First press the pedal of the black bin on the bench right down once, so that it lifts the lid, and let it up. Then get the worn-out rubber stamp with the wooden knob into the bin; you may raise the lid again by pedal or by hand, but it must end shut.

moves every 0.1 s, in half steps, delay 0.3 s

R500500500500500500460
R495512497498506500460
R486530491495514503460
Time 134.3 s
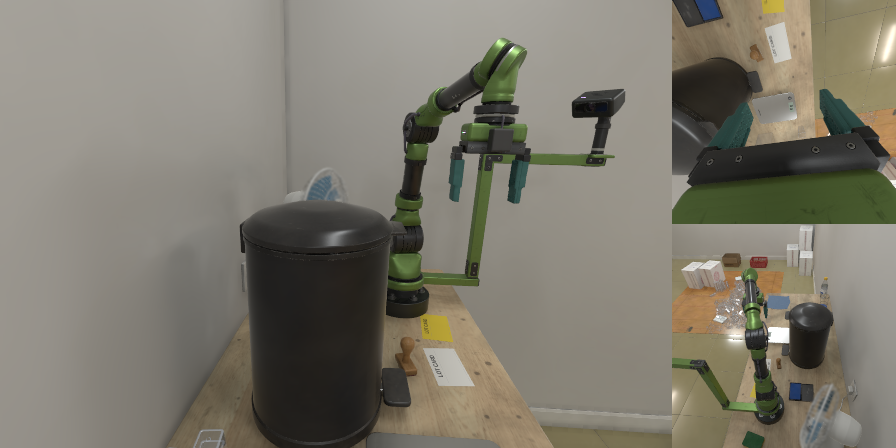C515 R568528399500600500600500494094e554494472

R475548487491524506500
R470562484489530506460
R465568481489532506460
R465568481490534508460
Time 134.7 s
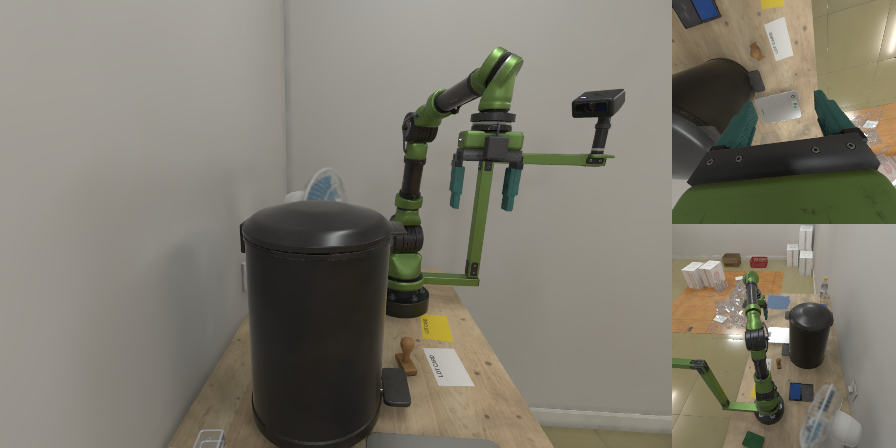C515 R565532398498600497599501486073e554494473

R465568481488534509460
R463568481488534509464
R463568481487534507500
R466568483487534507500
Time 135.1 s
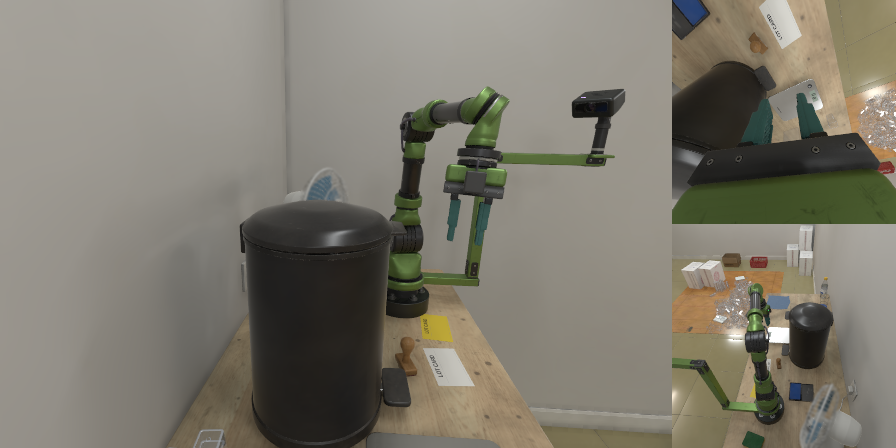C515 R558547394491599491592505462028e553494476

R466568483490534508500
R465568481490534508500
R463568481487534507500
R464568483487534507500
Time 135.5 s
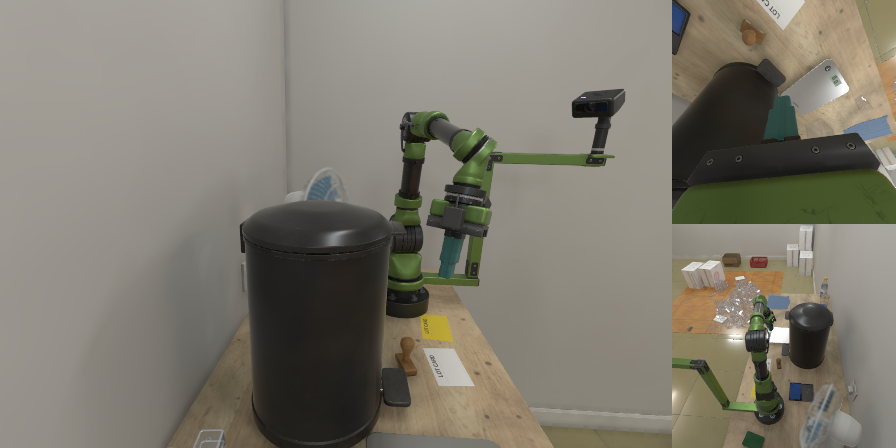C515 R551561390483597485581505441000e553494475

R464572485488534509500
R464576485490532508500
R467580489491526506500
R472584492493516504500
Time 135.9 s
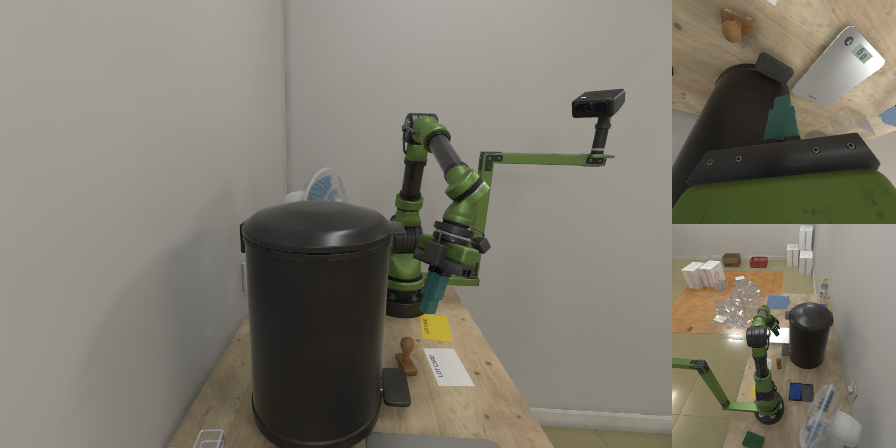C515 R543576386473595483562503422000e553495469

R479578496496508501500
R482568500
R488544503
R496516501
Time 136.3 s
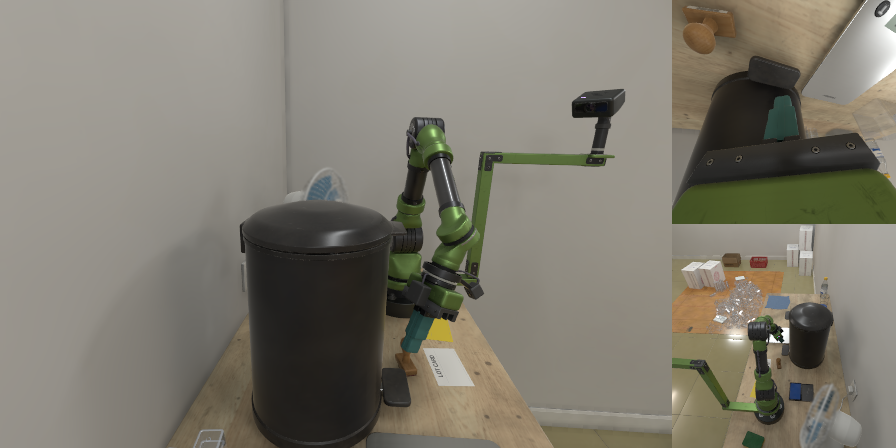C515 R536594384465592482546500411000e554498458

R500502500
hold
hold
R498510500
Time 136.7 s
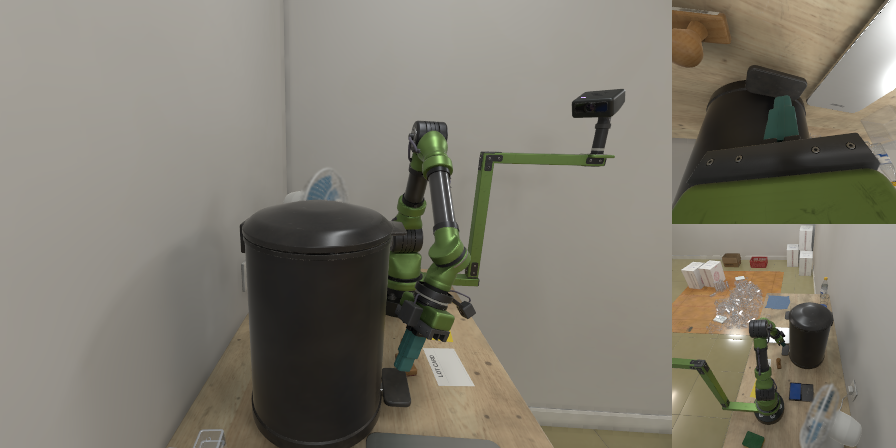C515 R533604384465592482545500411000e555500452

R494526501
R490538502
R490540502
R494534501
R498528500
R500526498
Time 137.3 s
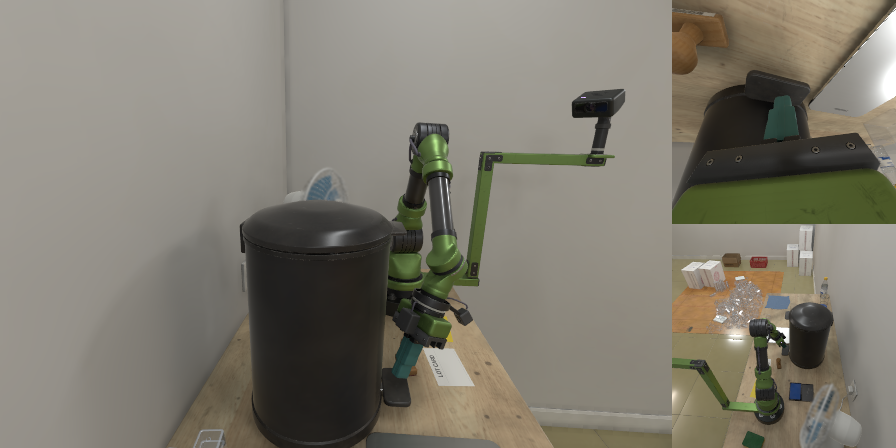C515 R532610384465592483545500411000e555502449

R500532498
R500536498
R500538498
R500532498
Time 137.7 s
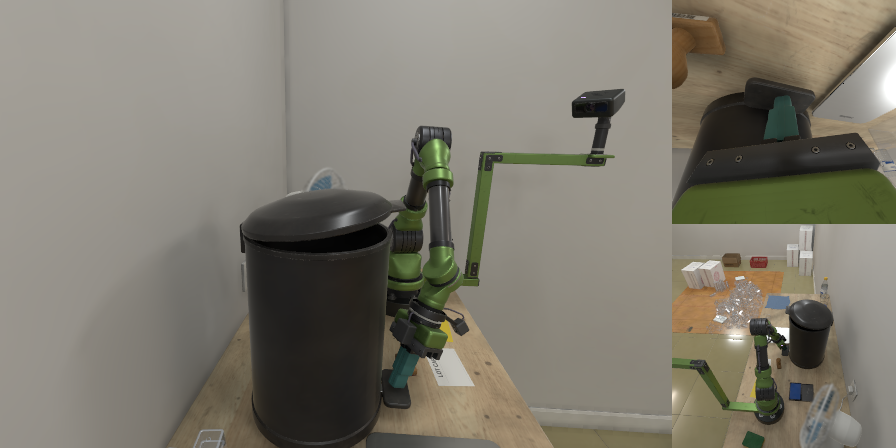C515 R531614384465592483545500411000e555504446

hold
hold
hold
hold
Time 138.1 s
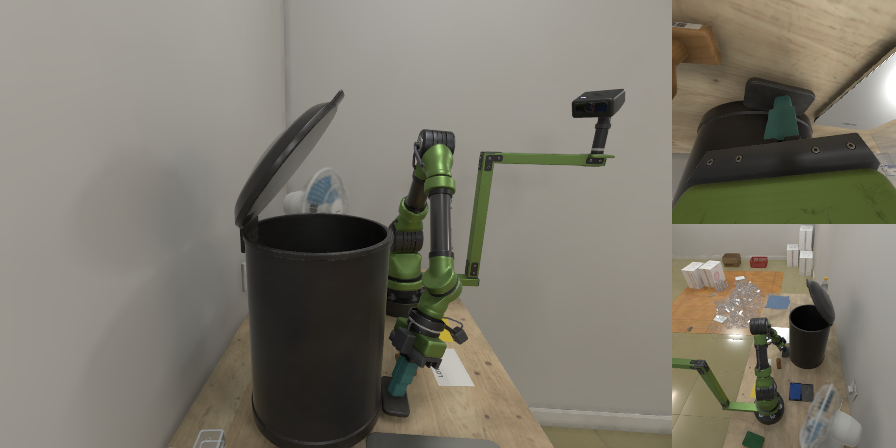C515 R531619384465592483545500411000e556506443

hold
R502500500
R502482500
R502458500
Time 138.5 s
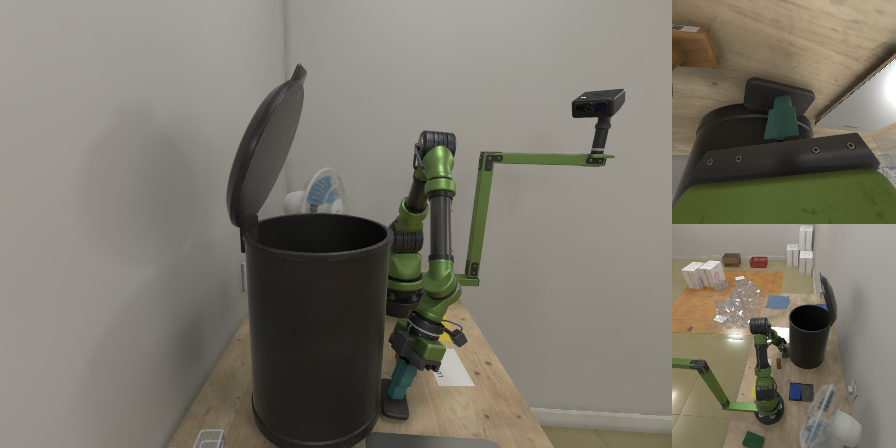C515 R531620384465592483545500411000e556506442

R502436500497502505500
R504422501494502511500
R505408503491500516500
R505396505490500521500
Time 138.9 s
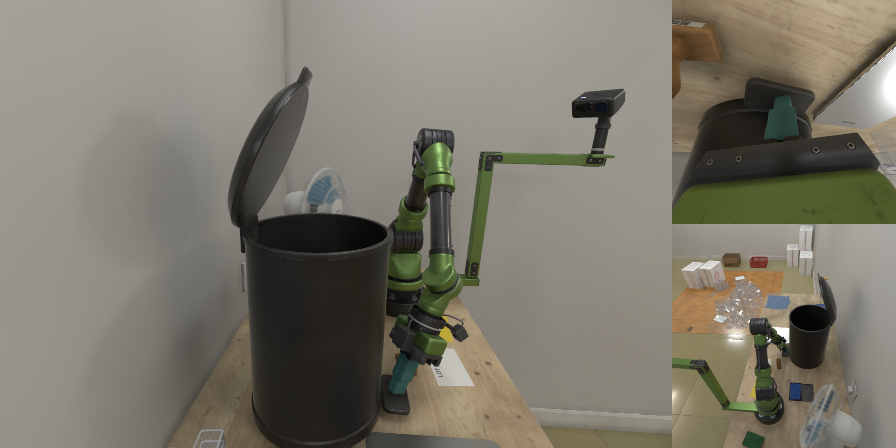C515 R531616384465592482545500411000e556504445

R505392505489500525500
R505392505489500525500
R501392506489500523500
R499392504489500523500
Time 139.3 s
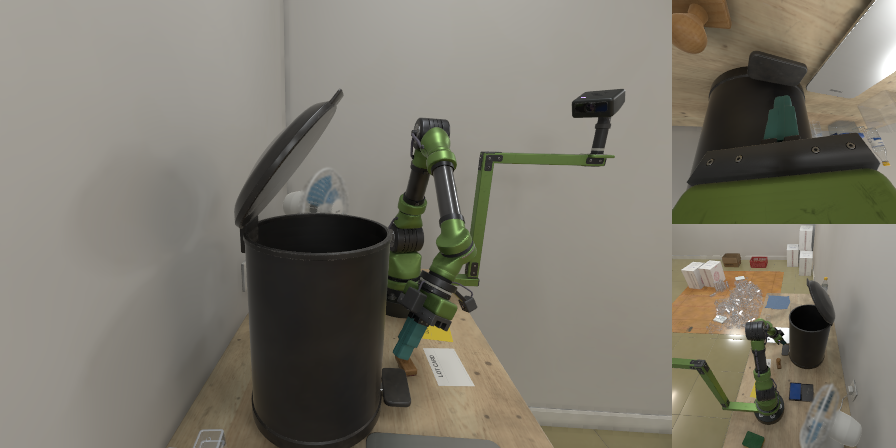C515 R532596385455586477545500411000e557498459

R492392502490500521500
R486392501493502516500
R482396502495500513500
R482404502496500511500
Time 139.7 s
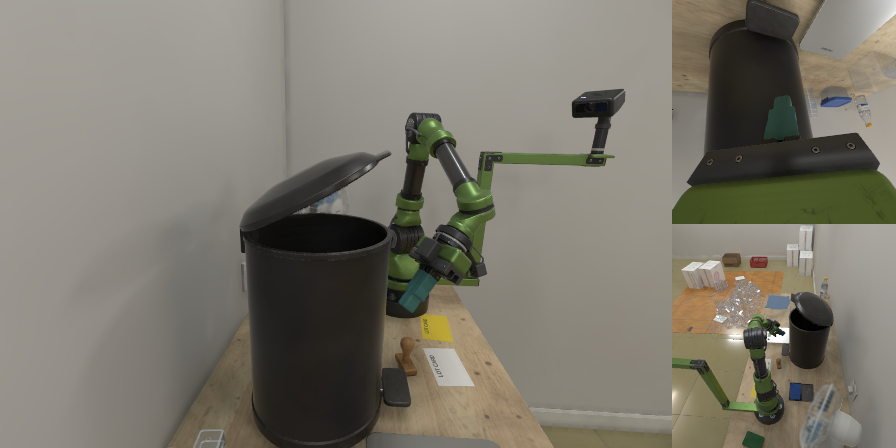C515 R533574386442576470545499411000e555494472

R487410499496500509500
R494414499495500507500
R490408500496500511500
R482400500495502513500
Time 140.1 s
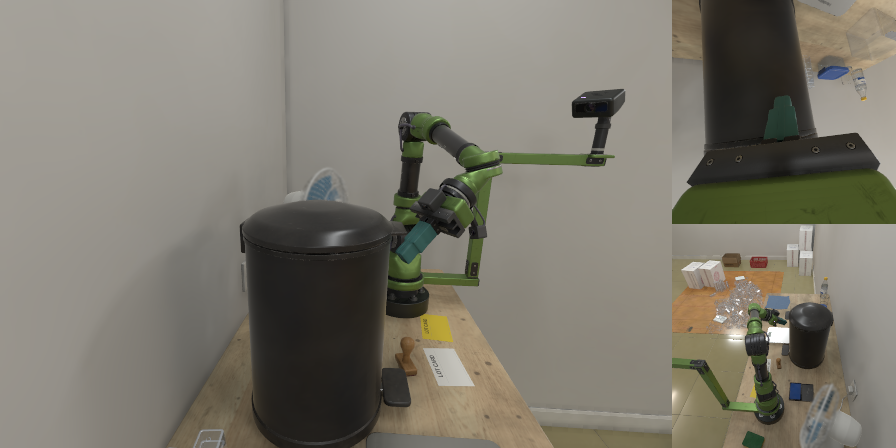C515 R529548386433566466545500411000e553494480

R473398500493500516500
R466398501491500516500
R455400502491500514500
R447404503493500514500
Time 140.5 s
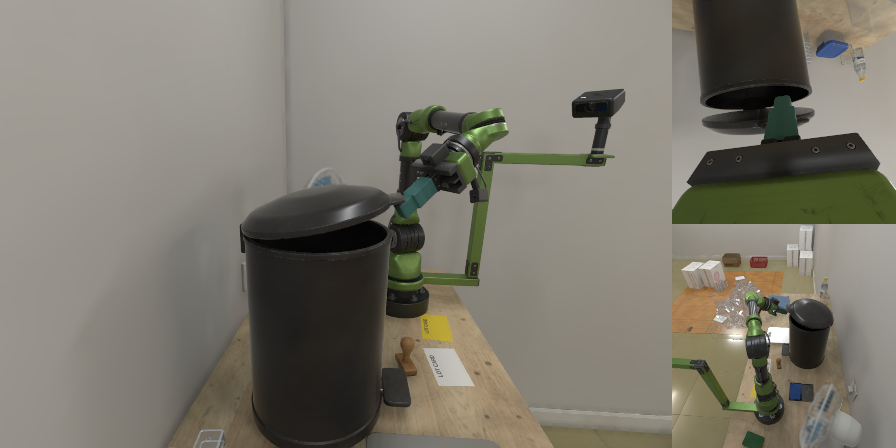C515 R527528386428560465544500410000e552494483

R437410503493500516500
R429416503493500516500
R423424504493500516500
R417432504493500514500
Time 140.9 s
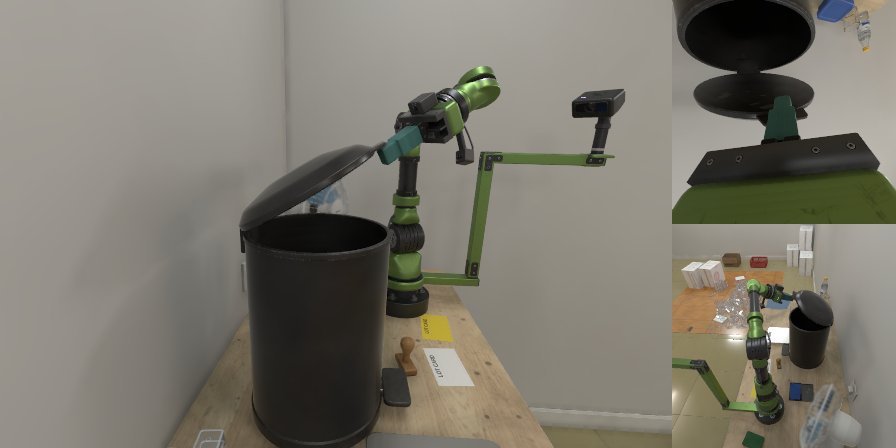C515 R517506387422550461545500411000e551494484

R409442506493500514500
R405450506493500516500
R401460507493500516500
R401468505493500514500
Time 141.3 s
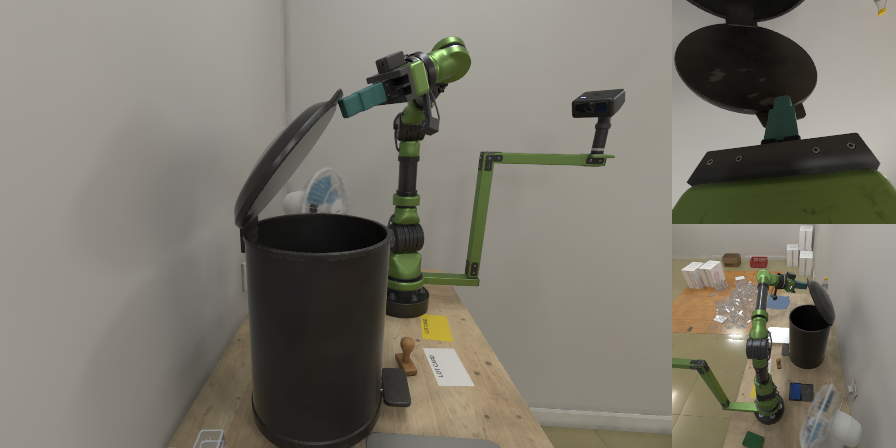C515 R500488388418539459545500411000e550494484

R415478504494500511500
R433486504494500510500
R462494502
hold
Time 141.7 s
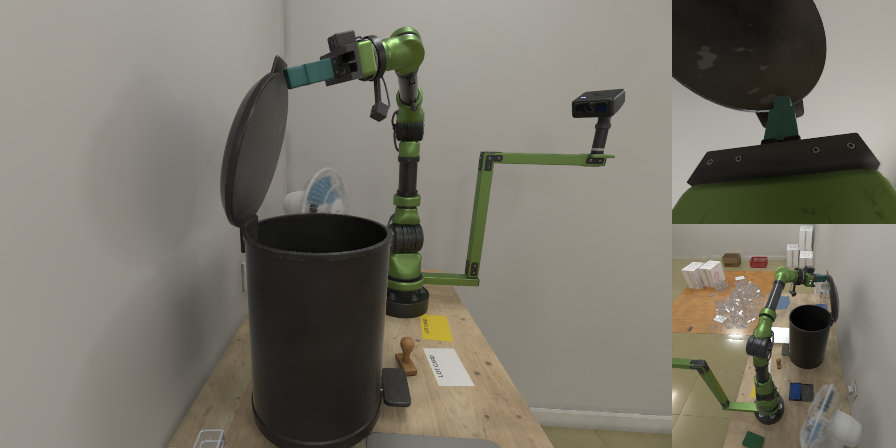C515 R478479389414527457545500411000e550494482

hold
hold
hold
hold
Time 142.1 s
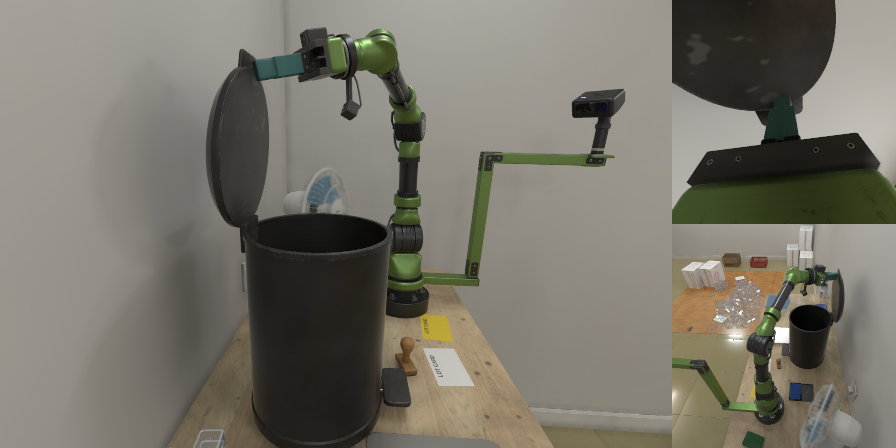C515 R469477389413523456545500411000e549494480

hold
R502502500
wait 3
R527514502503498497540
R556530504508496492540
R579540505510496490540
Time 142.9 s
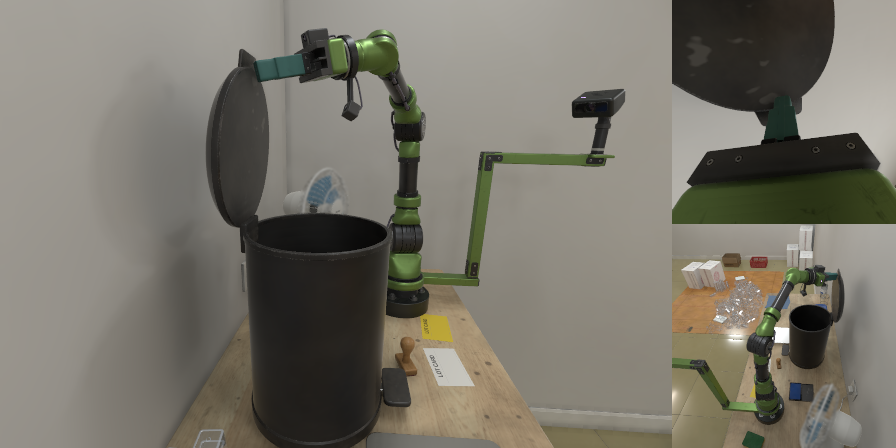C515 R469477389413523456545500411000e549494480

R593550506512496487540
R600554509513494485540
R600552509513494485540
R600552507513494485535
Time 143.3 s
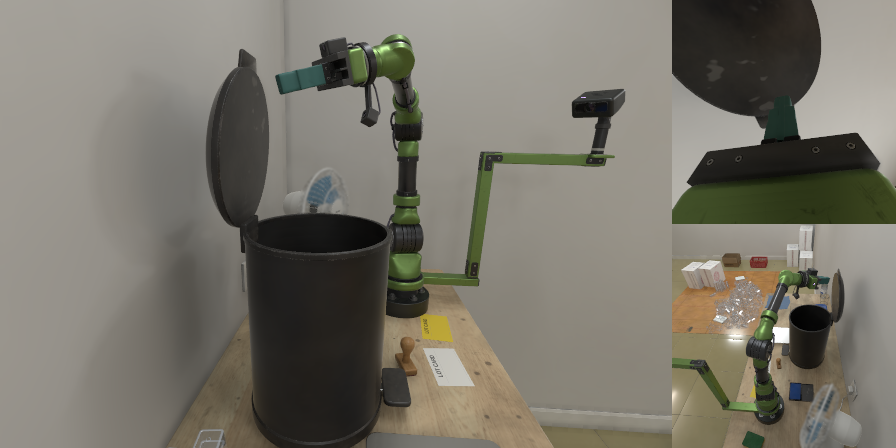C515 R480483390415529455547502412000e549494486

R598554507513494485500
R600554509513492485500
R600556509515492484500
R596560510515494484500
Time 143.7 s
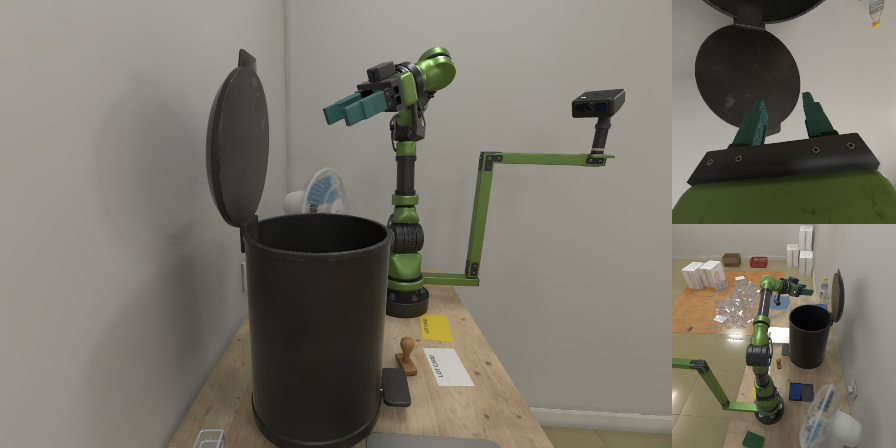C515 R500493392420540455551505414050e549494492

R590564509515494482500
R582570511516492480500
R574578512518490480500
R562586513518490480500
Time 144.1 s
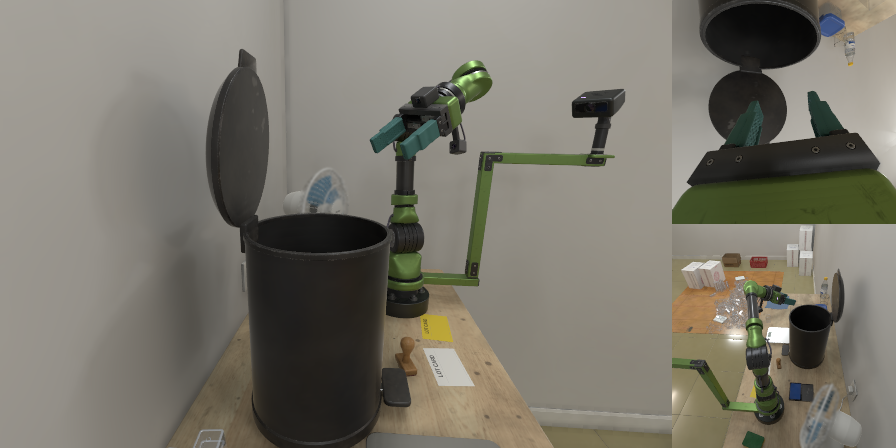C515 R525507394429555456557508418064e550494494

R550592516520490477500e489500498
R538596516522490477500
R528596516520490477500
R514594515520490477500
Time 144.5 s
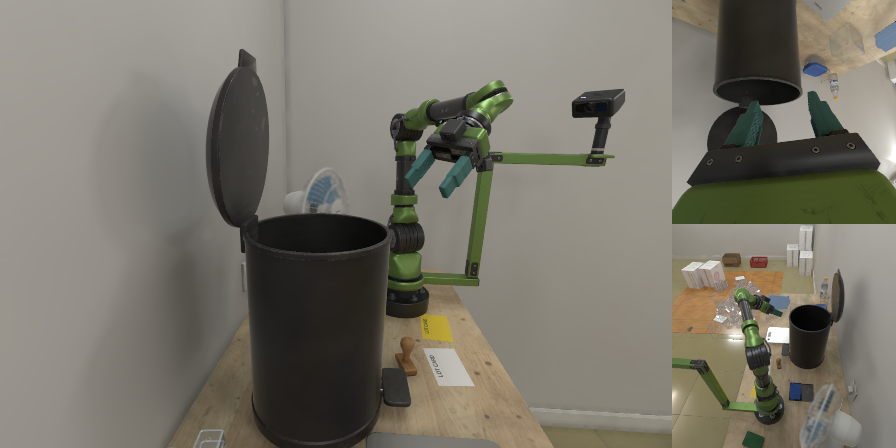C515 R541524397441570460563510423064e550494493

R506594517520490477500
R498592517518490478500
R491590516518490480500
R489588517518490480500
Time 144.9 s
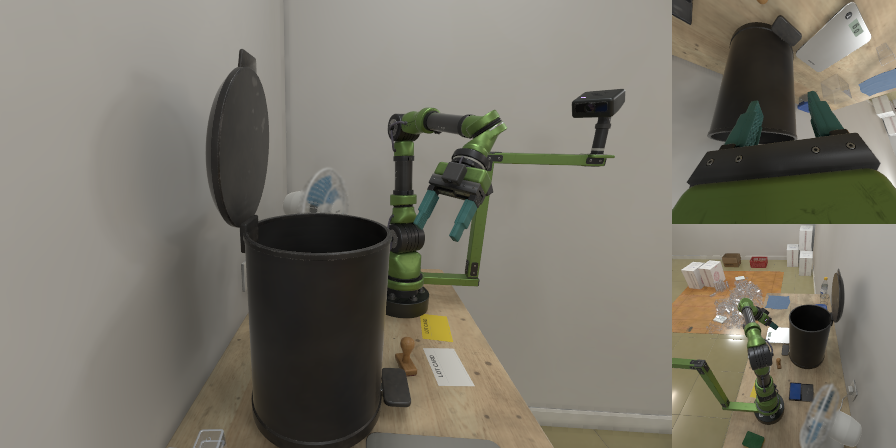C515 R547543401455583467570510429064e548494493

R489588517518490480500
R487588515518490480500
R487588515518492480500
R487586517519492482500
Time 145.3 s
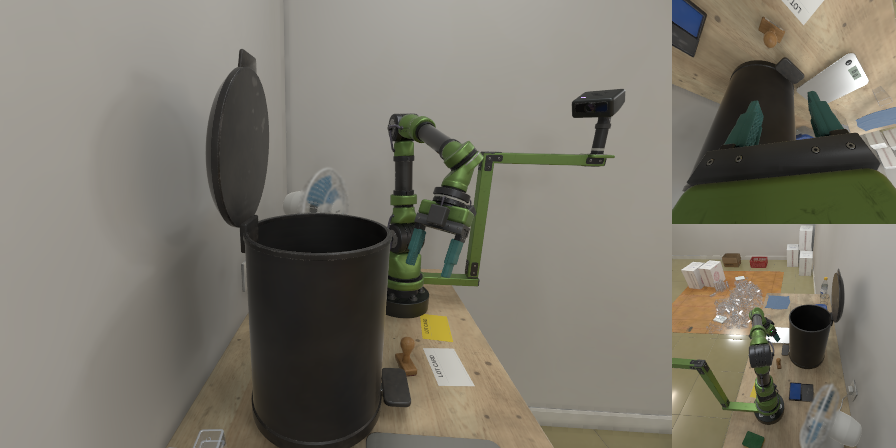C515 R546566405473594478577507437064e548494492

R487584517517490482500
R489576517515492482500
R492562512513494485500
R495534507
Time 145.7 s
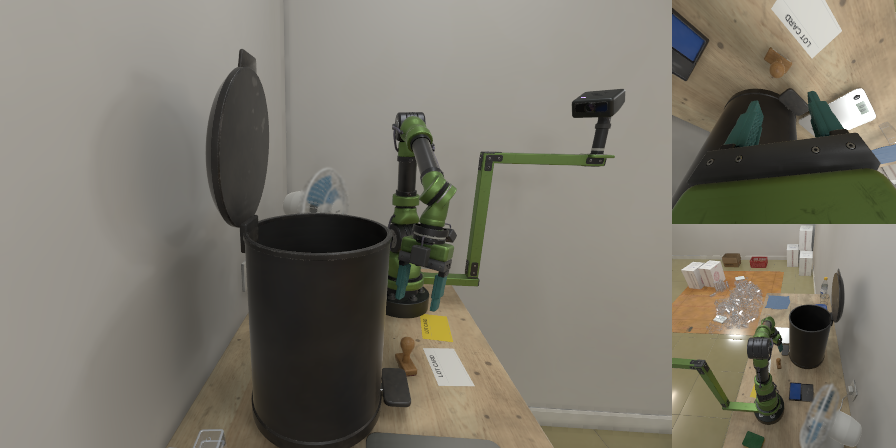C515 R543586408489599491582504443064e550494483

R498510502502498498500
hold
hold
hold
